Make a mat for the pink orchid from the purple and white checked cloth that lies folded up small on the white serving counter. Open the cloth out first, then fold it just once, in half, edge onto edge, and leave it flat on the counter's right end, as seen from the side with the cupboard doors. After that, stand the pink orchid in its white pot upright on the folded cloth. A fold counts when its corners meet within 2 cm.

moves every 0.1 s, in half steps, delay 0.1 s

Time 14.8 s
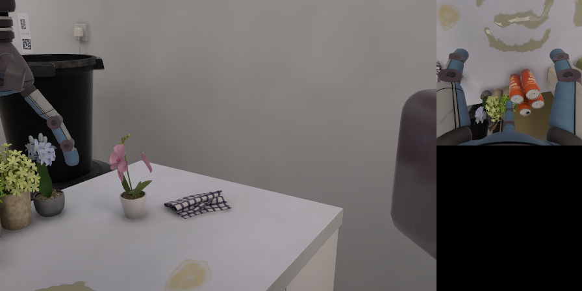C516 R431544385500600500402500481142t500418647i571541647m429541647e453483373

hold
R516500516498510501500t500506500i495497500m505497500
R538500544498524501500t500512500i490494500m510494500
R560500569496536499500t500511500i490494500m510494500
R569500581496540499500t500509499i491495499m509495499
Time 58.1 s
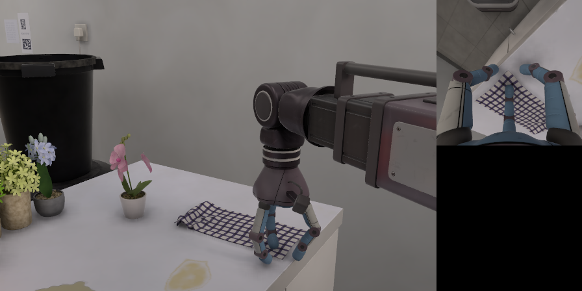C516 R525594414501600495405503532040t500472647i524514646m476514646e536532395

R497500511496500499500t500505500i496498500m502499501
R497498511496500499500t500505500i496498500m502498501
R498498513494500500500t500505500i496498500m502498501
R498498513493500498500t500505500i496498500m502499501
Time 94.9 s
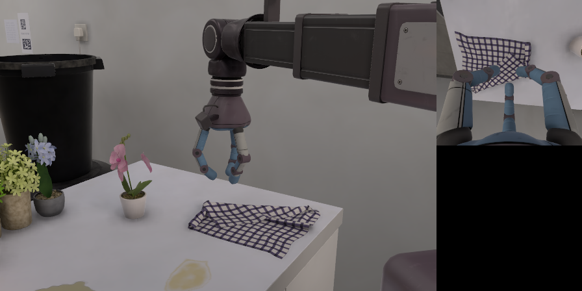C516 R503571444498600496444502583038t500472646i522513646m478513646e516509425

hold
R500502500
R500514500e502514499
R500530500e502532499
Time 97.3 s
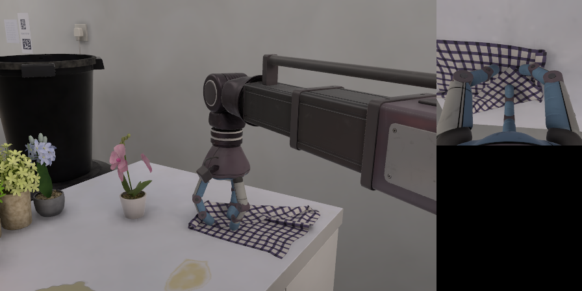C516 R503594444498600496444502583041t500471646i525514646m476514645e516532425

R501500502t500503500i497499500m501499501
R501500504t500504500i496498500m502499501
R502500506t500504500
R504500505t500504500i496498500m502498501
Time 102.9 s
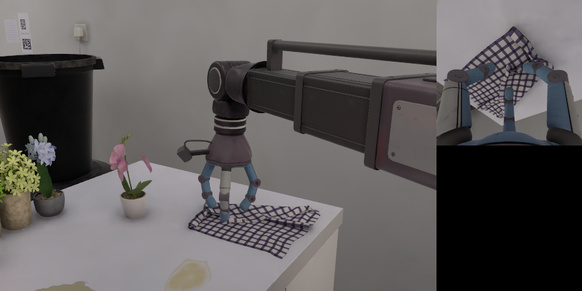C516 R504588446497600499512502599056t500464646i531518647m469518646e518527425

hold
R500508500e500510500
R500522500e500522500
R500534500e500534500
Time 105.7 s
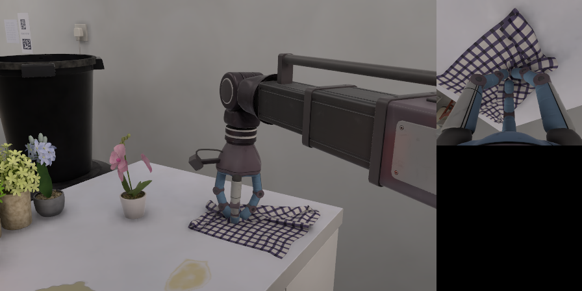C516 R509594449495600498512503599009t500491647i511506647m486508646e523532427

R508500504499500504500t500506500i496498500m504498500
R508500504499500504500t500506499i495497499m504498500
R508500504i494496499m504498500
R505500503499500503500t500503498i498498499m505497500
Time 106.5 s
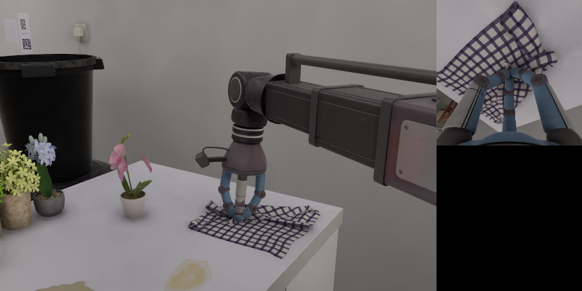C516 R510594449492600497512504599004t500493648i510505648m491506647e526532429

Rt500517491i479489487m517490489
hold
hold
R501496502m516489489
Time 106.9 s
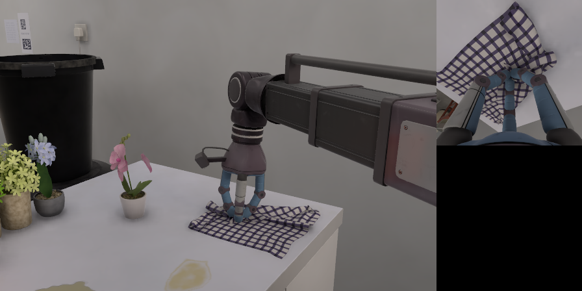C516 R510594449492600497512504599004t500494648i510505648m491507647e525532429

R501486502e500486500
R501472502e500472500
R500464500e500464500
R500468500e500468500
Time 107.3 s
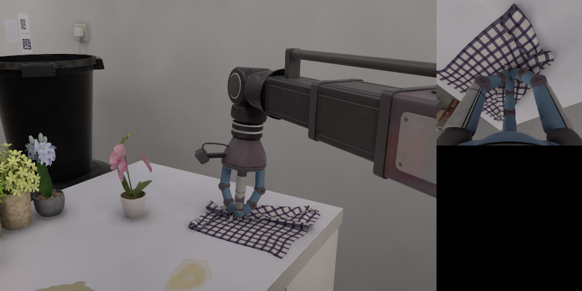C516 R510590449492600496512504599003t500494647i509506648m492507647e526529429

R500482500
hold
hold
R502498506494510506500
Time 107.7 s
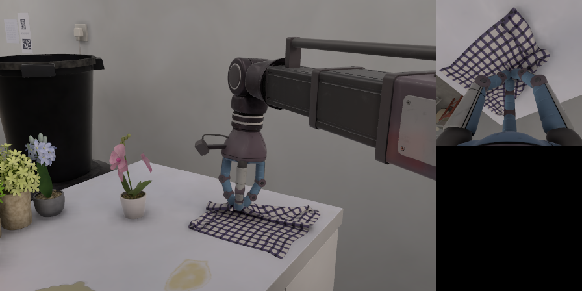C516 R510588449492600496512505599003t500494647i509506648m492507647e525526429

R502496512487520513500
R504492520481528519500
R504490520480530521500
R504488518480530521500
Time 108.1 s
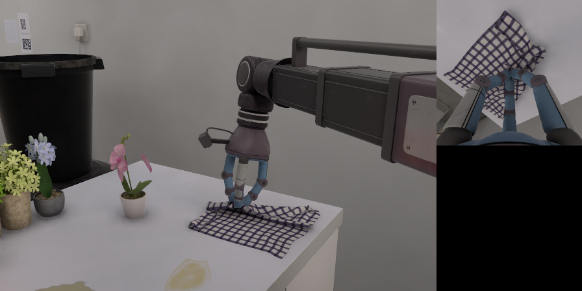C516 R510586452481598489525516596003t500494647i509506648m491507647e531526435

R504486518481530519500
R504482518481530519500
R504482518480530517500
R505484522481534513500
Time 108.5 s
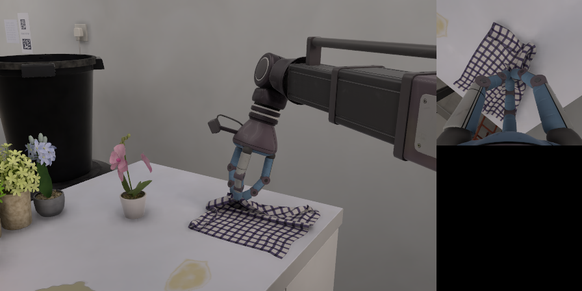C516 R510584455467593482539531587000t500495647i506504646m491507647e538526442

R502486527478536505500
R502488531477538501500
R500490534477538499500
R500492534477540499500
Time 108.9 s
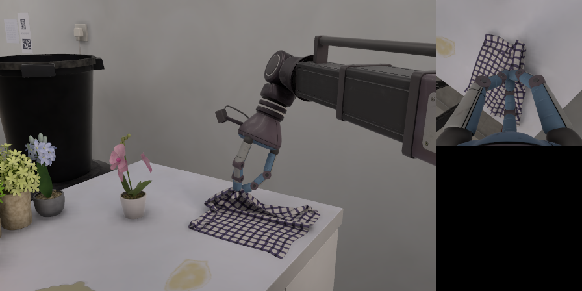C516 R511581460460589478557543570000t500495647i506503646m491507647e542526449

R500492532477540499500
R500490532477540499500
R502488531477538499500
R500488532477538499500
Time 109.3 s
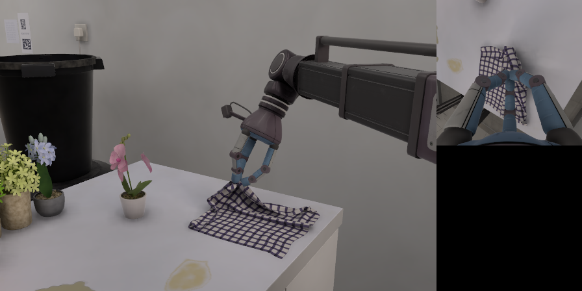C516 R510579465455586476572551547000t500495647i506503646m491507647e544527456

R500490532478538497500
R499496530481538494500
R501502529484536489500
R501506527485534486500
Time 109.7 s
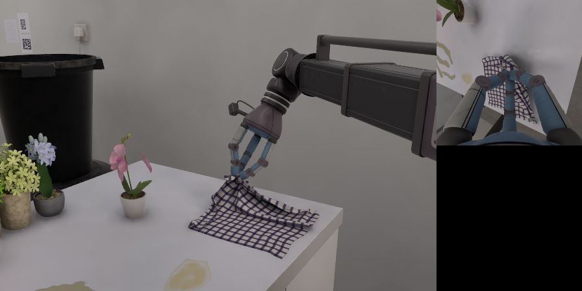C516 R510578471452585476582553523000t500495647i506503646m491507647e546526461

R501508527485534486500
R500508525487534485500
R500506525487534485500
R498506526487534485500
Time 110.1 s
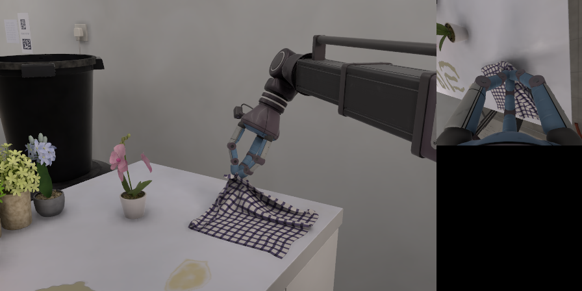C516 R510580475455587478589546500000t500495647i505503646m491507647e544527465

R499506528487534485500
R499508528487534485500
R501508527487532485500
R499510528488532483500
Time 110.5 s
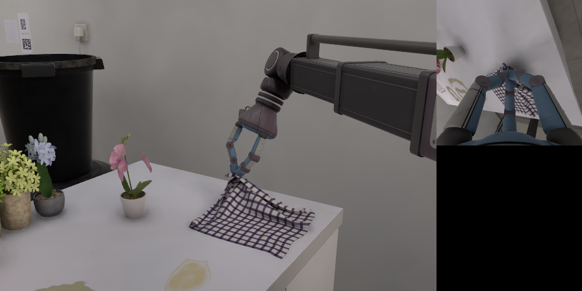C516 R510581481459589480590537477000t500495647i505503646m491507647e542526469

R498514526493532479500
R498516526494534477500
R499516523497532478500
R500510519497522484500
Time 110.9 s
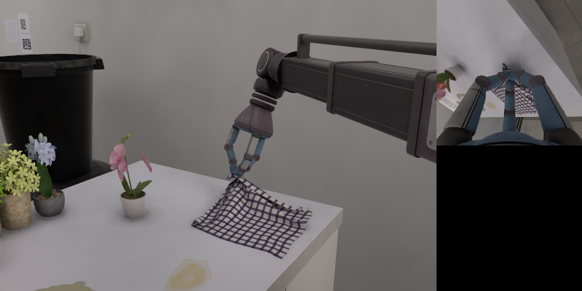C516 R510583485467593483587523457000t500495647i505504646m491507647e537526471

hold
hold
hold
hold
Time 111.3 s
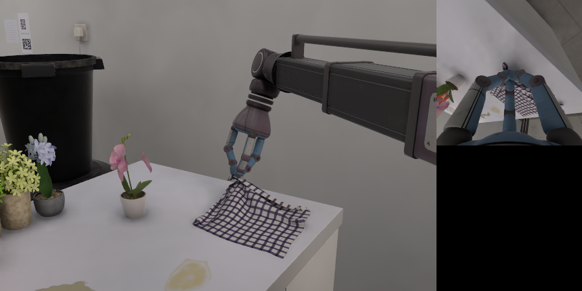C516 R511584487470594484586520453000t500495647i505504646m491507647e536526472

Rt500513492i486491490m515490490
Rt500502496i496497495m506495494
Rt500485499i512506500m492503499
Rt500478500i520511501m484508500
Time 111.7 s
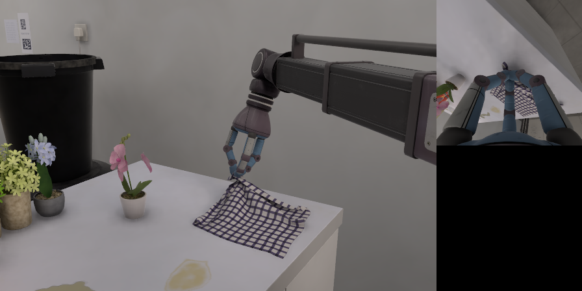C516 R510584487470594484586520453003t500491646i507504644m491506645e536526472

Rt500478501i520511502m482510502
Rt500487500i513507501m488507501
Rt500495500
Rt500499500i502501500
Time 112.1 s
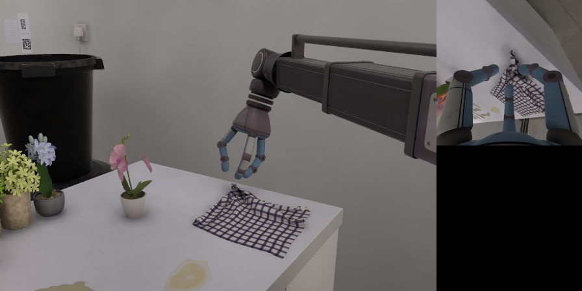C516 R510584487470594484586520453044t500470647i526514646m474515646e536526472

hold
hold
R500498500
R500488500e499488498
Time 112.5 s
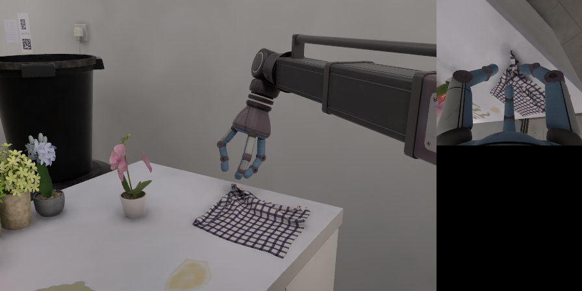C516 R510584487470594484586520453045t500470647i526515646m474515646e536526472

R500472500e499472498
R500454500e502458499
R500440500e504448501
R500432500e507446502
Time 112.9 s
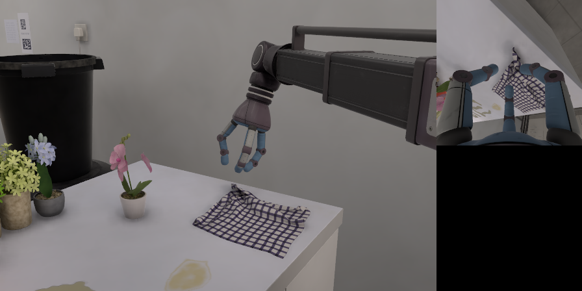C516 R510578487469594484586520453045t500470647i526515646m474515646e536520472

R500434500e506446500
R500434500e504446501
R500436500e502446499
R500438500e502446499
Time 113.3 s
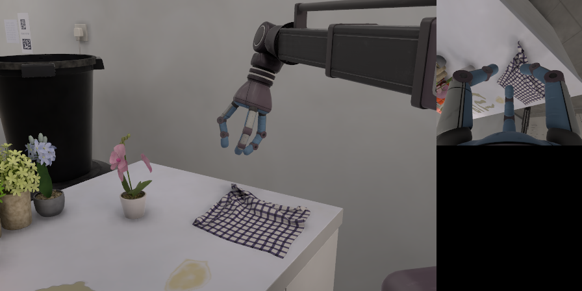C516 R510566487468593483586521453045t500470647i526515646m474515646e537510473

R500444500e499446496
R500458500e496456495
hold
hold
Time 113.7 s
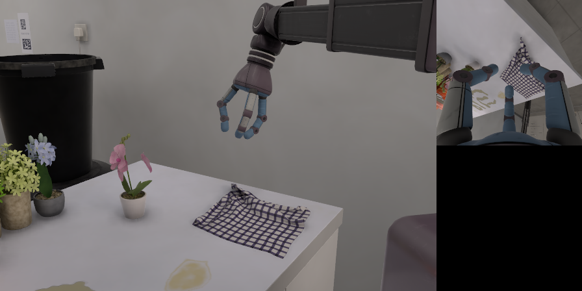C516 R510559487470594484586520453045t500470647i526515646m474515646e536502472

hold
R500500500
hold
hold
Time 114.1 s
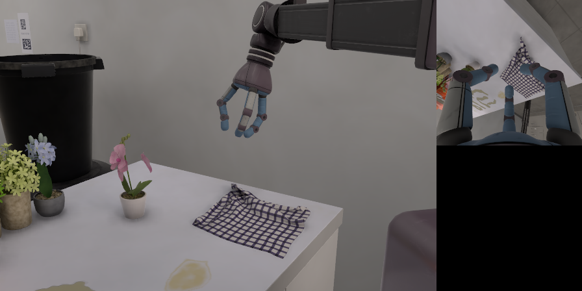C516 R510560487470594484586520453045t500470647i526515646m474515646e536502472

R498502488508488499500t500496500i503503500m497502500
R494504477516476499500t500490500i508505500m492505500
R493506465522468497500t500486500i513508500m488507500
R492506463522466497500t500483500i515509500m485508500
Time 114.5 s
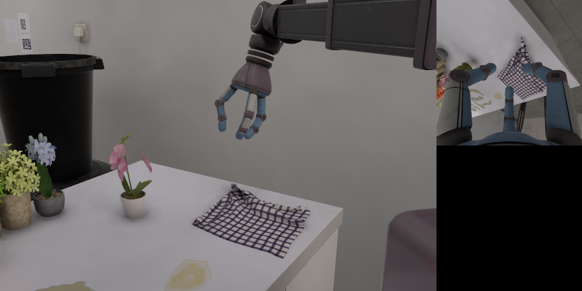C516 R510560483472595488591523465062t500461647i533519647m467519646e534502467

R493506465522466497500t500483500i516509500m484509500
R493504466523466499500t500482500i516509500m483509500
R491504467523466499500t500482500i516509500m484510500
R491502465522466497500t500482500i516509500m484509500
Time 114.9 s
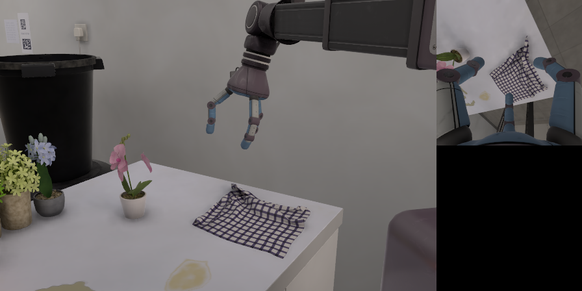C516 R508561477475597496596525489106t500438647i552530647m447530647e532502456

R491502465522466497500t500482500i516509500m484509500
R493502466522466497500i514508499m486508499
R493500466523466499500t500492499
R493498465520466498500t500495499i504502500m497502500
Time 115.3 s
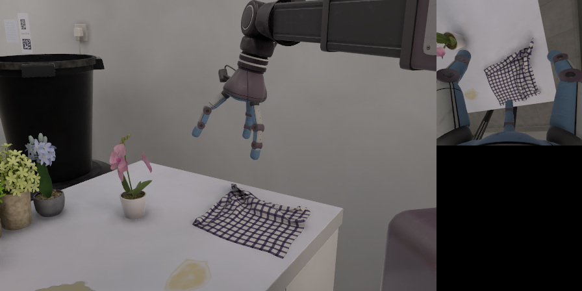C516 R507561471476597506596522516142t500419647i571541646m429541646e530502445

R493498465520466498500t500498499
R493496466522466497500t500499500
R493496466523466499500
R493496466521468499500
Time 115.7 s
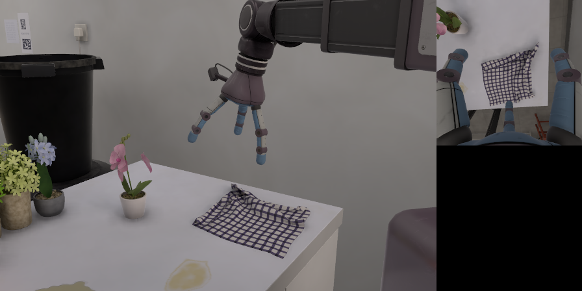C516 R506561465476596513592518536142t500417646i572541647m429541647e530501434

R494498477515480499500
hold
R500500500502498499500
hold
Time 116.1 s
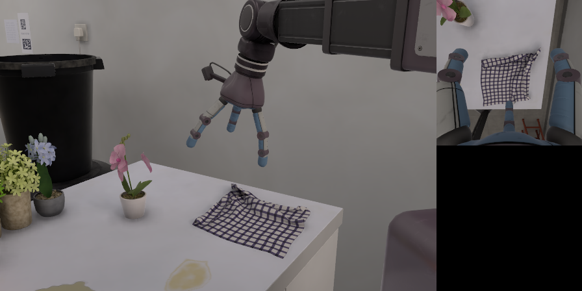C516 R505560463475595517588515545142t500417646i571541647m429541647e530502429

hold
hold
R521502506496512495500t500503500i497499500m502499500
R542506513492524490500t500509500i492496500m507496500
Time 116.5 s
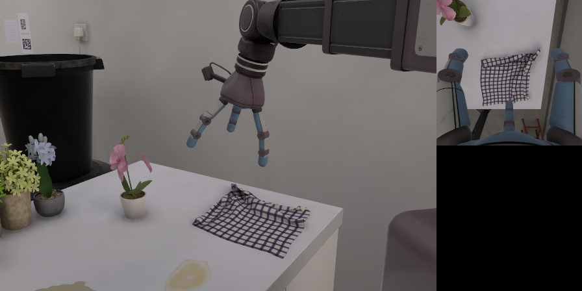C516 R506561463476596516588514544142t500418647i571541647m430541647e530502430

R559508519489534487500t500512500i490494500m510494500
R561510520489536487500t500511500i491495500m509495500
R559508520489536487500t500508500i491495500m509495500
R559506520489534487500t500506500i491495500m509495500
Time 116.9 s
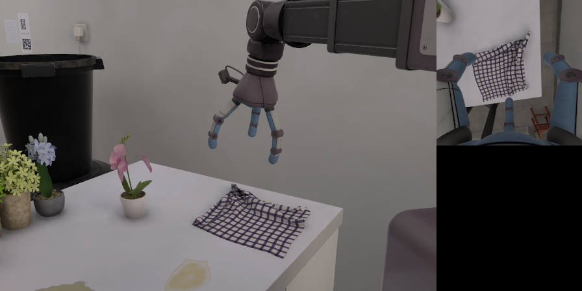C516 R517562466487598514597509523120t500432647i559534647m441534647e533502434

R559504520489534485500t500505500i491495500m509495500
R561504520489534485500t500505500i491495500m509495500
R559504520489534485500t500507500i491495500m509495500
R557502519489532487500t500508500i491495500m509495500
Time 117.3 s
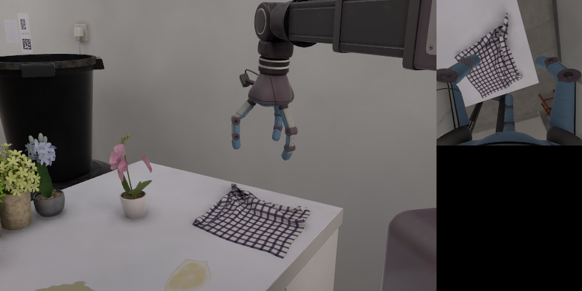C516 R528563470499600508600501502099t500439647i548528647m452528647e537502441

R540500514493522492500t500508500i491494500m509494500
R519500506496512495500t500508500i490494500m510494500
Rt500508500i491495500m509495500
Rt500508500i495497500m505497500
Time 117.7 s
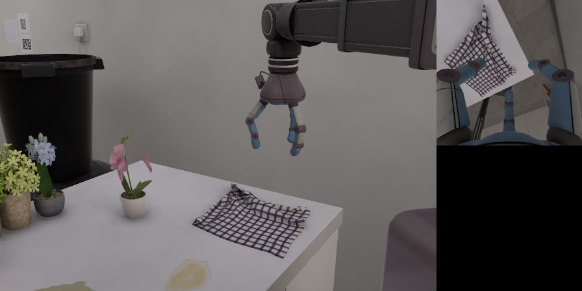C516 R533563471503600505600497492075t500450647i537521647m463521647e539502444

Rt500510500i497498500m503498500
Rt500502500i496498499m504498499
Rt500501500i499499500m501499500
Rt500504500
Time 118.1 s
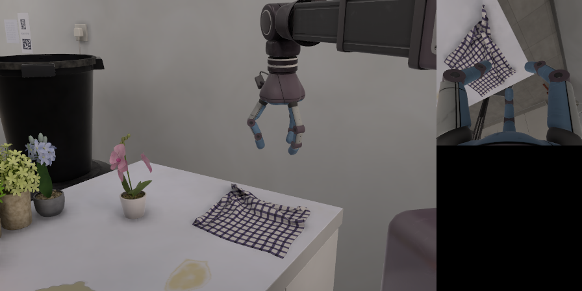C516 R533563471504600505600497492065t500456647i533519647m467519647e538502444

Rt500506499i495497499m505497499
Rt500501500i500500499m500500499
Rt500502500i501501500m499501500
hold
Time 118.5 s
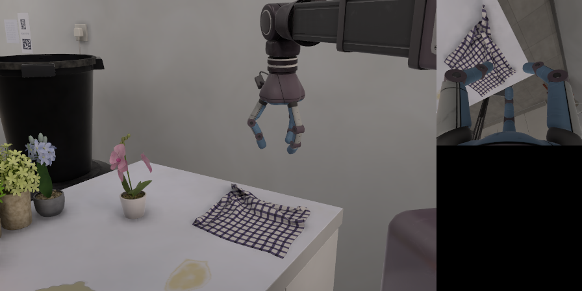C516 R533563471504600505600497492061t500460647i532518646m468518646e538502444

hold
hold
R500506500
R500518500e502518499
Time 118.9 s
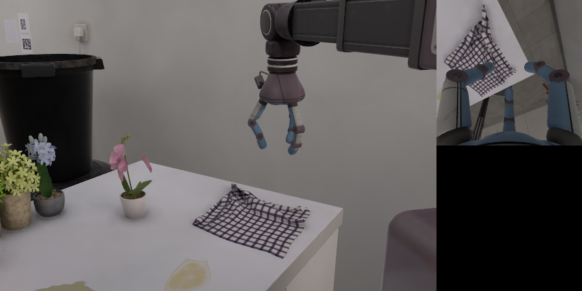C516 R533563471504600505600497492062t500461647i533519647m466519647e538502444

R500534500e502534499
R500550500e502546499
R500564500e503552501
R500568500e503554501
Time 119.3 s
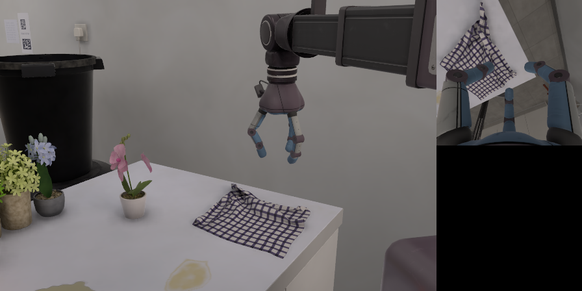C516 R533572471503600505600497492062t500461647i533519647m466519647e538509444

R500568500e503554501
R500566500e502554499
R500568500e502554499
R500566500e502554499
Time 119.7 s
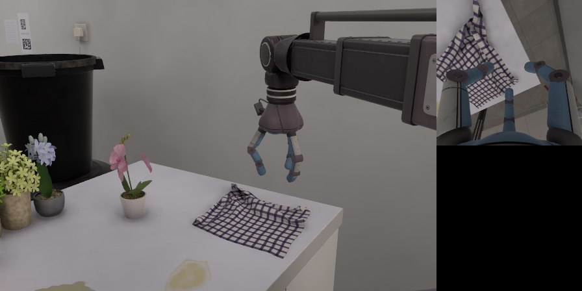C516 R533581471503600505600497492062t500461647i533519647m466519647e538519444

R500564500e502554499
R500558500e502554499
R500542500e499544498
R500524500
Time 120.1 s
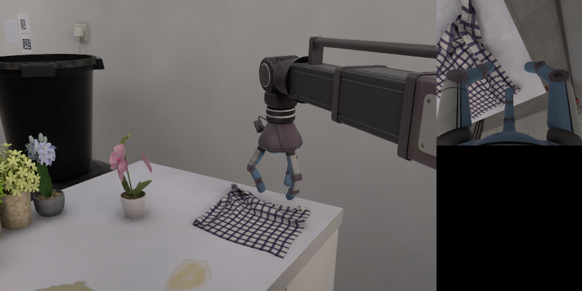C516 R533590471503600505600497492062t500461647i533519647m466519647e538529444

hold
hold
hold
R500504500
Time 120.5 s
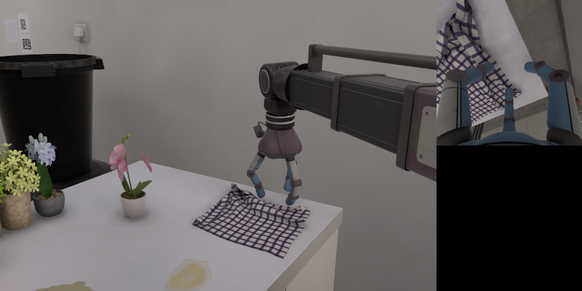C516 R533591471504600505600497492062t500461647i533519647m466519647e538530444

R500514500e502514499
R500520500e502520499
R500518500e502518499
hold
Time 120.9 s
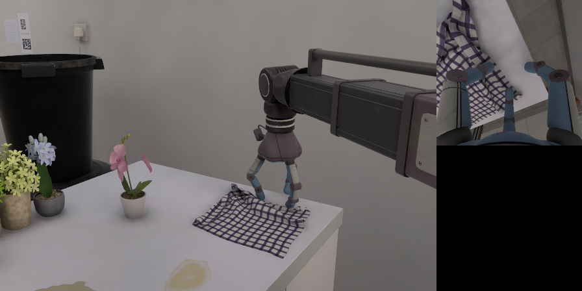C516 R533594471504600505600497492062t500461647i533519647m467519646e538532444

hold
hold
R509502510
R520502517
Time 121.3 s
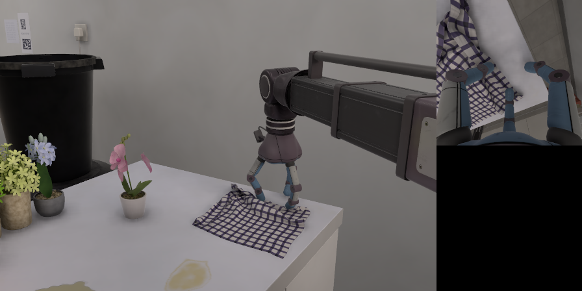C516 R533594471503600504600498492061t500461646i533519647m467519646e539533445

R534502527
R543502534
R546502538
R543502536m501504502
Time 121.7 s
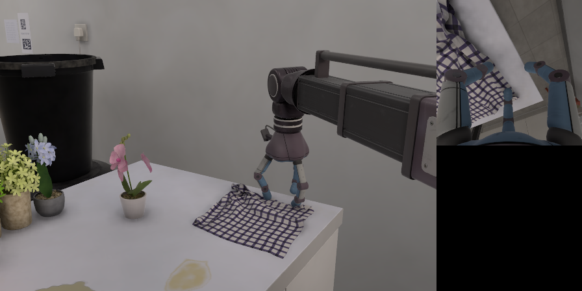C516 R539594475502600504600498492062t500461646i533519647m465516646e544533449

R532502527m501505502
hold
R508502510m502506502
Rm502507502
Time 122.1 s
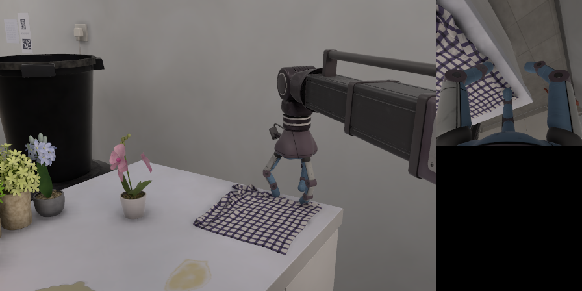C516 R542594478502600504600498492062t500460647i533519647m465516646e547533452

hold
R504500507t500502500m502508501
R504494507t500503500m502509501e501492496
R504480507e501478496
